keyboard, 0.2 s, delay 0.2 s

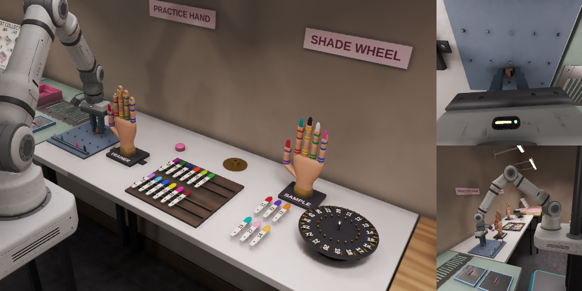R -432 734 1414, 0 100 0, -88 0 47, 25. Base. Camera 1558, 2 49 87, 100 -4 0

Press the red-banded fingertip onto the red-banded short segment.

> r1 x25
